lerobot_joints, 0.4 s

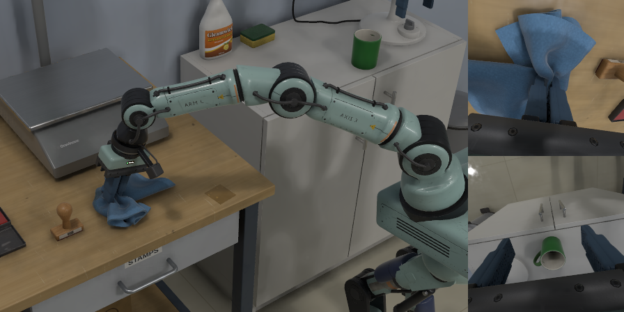R joints -24 5 -13 90 -20 81 12, 338 -216 1048, 0 0 -100, 0 100 0, 94. L joints 49 37 -16 45 8 61 -62, 280 731 890, 15 25 -96, -1 97 25, 8. Torso joints 275. Camera -879 1295 1941, 64 -49 -60, -59 -81 3
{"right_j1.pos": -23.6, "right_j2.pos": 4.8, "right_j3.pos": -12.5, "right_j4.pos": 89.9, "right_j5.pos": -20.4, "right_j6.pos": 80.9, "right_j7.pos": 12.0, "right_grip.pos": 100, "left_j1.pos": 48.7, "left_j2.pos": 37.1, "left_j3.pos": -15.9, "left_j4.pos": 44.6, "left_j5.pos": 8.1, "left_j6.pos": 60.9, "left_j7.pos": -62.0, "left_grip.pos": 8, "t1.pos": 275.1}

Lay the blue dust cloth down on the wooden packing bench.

{"right_j1.pos": -23.6, "right_j2.pos": 4.8, "right_j3.pos": -12.5, "right_j4.pos": 89.9, "right_j5.pos": -20.4, "right_j6.pos": 81.0, "right_j7.pos": 12.0, "right_grip.pos": 100, "left_j1.pos": 48.7, "left_j2.pos": 36.8, "left_j3.pos": -15.9, "left_j4.pos": 44.5, "left_j5.pos": 8.0, "left_j6.pos": 61.2, "left_j7.pos": -62.1, "left_grip.pos": 51, "t1.pos": 275.0}
